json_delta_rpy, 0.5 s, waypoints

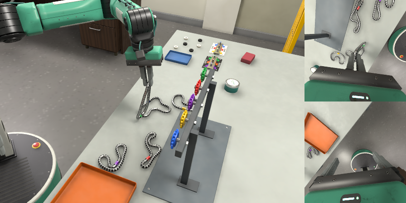R 625 84 223, 0 0 -100, 0 -100 0, 110. L 499 598 177, 13 10 -99, -66 -73 -17, 8. Camera 1124 217 704, -64 42 -64, 51 86 5

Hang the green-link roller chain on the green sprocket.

{"right": {"position": {"x": 0.1, "y": -0.1, "z": 0.0}, "rotation": {"roll": 0.1, "pitch": -0.1, "yaw": 0.0}}, "left": {"position": {"x": 65.6, "y": 102.6, "z": 86.0}, "rotation": {"roll": 8.7, "pitch": -5.4, "yaw": -10.3}, "grip": 0.00}}
